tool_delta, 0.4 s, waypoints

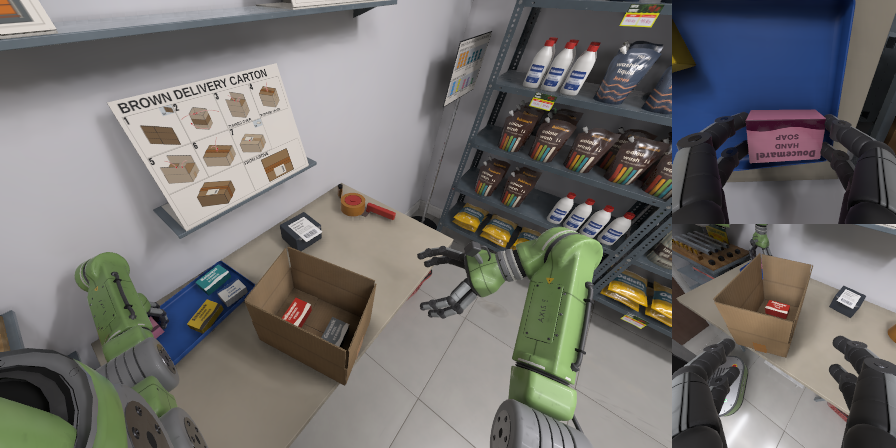R 209 514 358, -77 61 18, 15 -10 98, 110, tips 18 -63 147, 18 63 147, -18 63 147, -18 -63 146. L -548 751 353, -7 99 -10, -60 -12 -79, 79, tips 18 50 147, 18 -45 147, -18 -45 147, -18 50 146. Base. Camera 784, 0 68 73, 100 0 0

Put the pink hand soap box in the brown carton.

R500500500500500500499t500500499i500500500m500500499r500501500 L498505442491481498484t500488500i500523497m500522497r500474498 B500500500
